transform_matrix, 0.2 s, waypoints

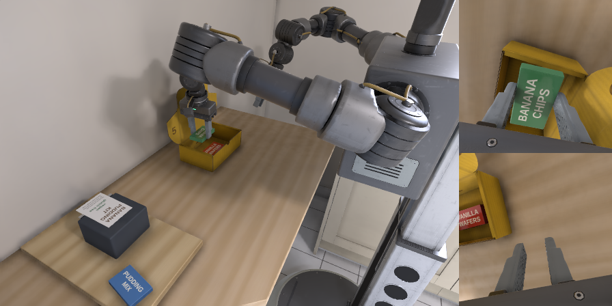R 516 -218 1050, 26 25 -93, 0 -97 -26, 26. L 591 86 1037, 1 -13 -99, 100 8 0, 49. Base. Camera 100 785 1517, 40 -73 -55, -87 -49 3
right matrix: 0.966 -0.004 0.259 0.516 -0.070 -0.967 0.247 -0.218 0.249 -0.256 -0.934 1.050; gripper: 0.026
left matrix: -0.076 0.997 0.009 0.591 0.988 0.076 -0.133 0.086 -0.133 -0.001 -0.991 1.037; gripper: 0.049
base: 0.000 0.000 0.000

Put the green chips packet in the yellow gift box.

right matrix: 0.966 -0.004 0.258 0.516 -0.070 -0.966 0.247 -0.218 0.249 -0.257 -0.934 1.050
left matrix: -0.024 1.000 0.004 0.594 0.990 0.024 -0.141 0.031 -0.141 0.001 -0.990 1.020; gripper: 0.047
